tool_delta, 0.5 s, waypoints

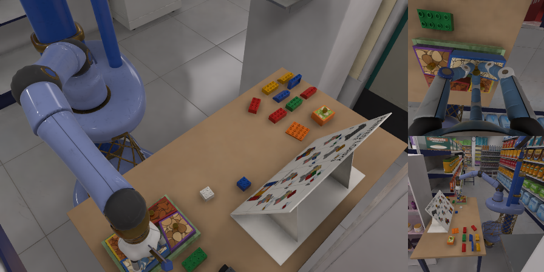R -138 788 256, 1 100 0, -95 1 -31, 10, tips 0 -11 147, 11 6 146, -13 8 146. Base. Camera 873, 0 78 62, 100 0 0

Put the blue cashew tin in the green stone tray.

R499500511500500500490t500511494i486492491m513491492
